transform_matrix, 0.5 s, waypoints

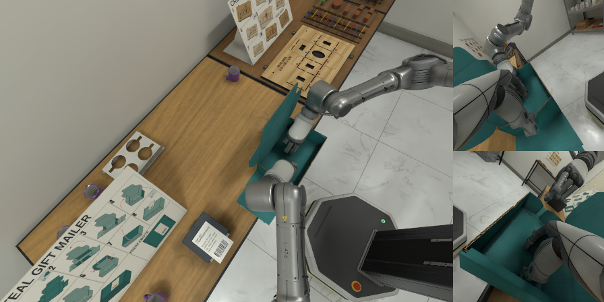R 550 -60 750, 5 -1 -100, 1 100 -1, 43, tips 14 21 134, 26 80 136, 7 80 135, -11 43 72. L 512 119 819, -5 -16 -99, 0 99 -16, 21, tips 15 -25 122, 17 -76 123, 7 -47 80, -11 -43 72. Base. Camera 528 393 1548, 27 -31 -91, -81 -58 -4
right matrix: -0.999 0.011 0.048 0.550 0.010 1.000 -0.013 -0.060 -0.048 -0.013 -0.999 0.750; gripper: 0.043; thumb: 0.014 0.021 0.134; index: 0.026 0.080 0.136; middle: 0.007 0.080 0.135; ring: -0.011 0.043 0.072
left matrix: -0.999 0.004 -0.048 0.512 0.012 0.987 -0.163 0.119 0.046 -0.163 -0.986 0.819; gripper: 0.021; thumb: 0.015 -0.025 0.122; index: 0.017 -0.076 0.123; middle: 0.007 -0.047 0.080; ring: -0.011 -0.043 0.072
base: 0.000 0.000 0.000

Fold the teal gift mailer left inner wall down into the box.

right matrix: -0.999 0.014 0.050 0.549 0.012 0.999 -0.035 -0.058 -0.050 -0.034 -0.998 0.739; gripper: 0.053; index: 0.027 0.100 0.136; middle: 0.007 0.081 0.135
left matrix: -0.998 0.004 -0.056 0.512 0.013 0.988 -0.156 0.117 0.055 -0.156 -0.986 0.782; index: 0.017 -0.077 0.123; middle: 0.007 -0.048 0.080
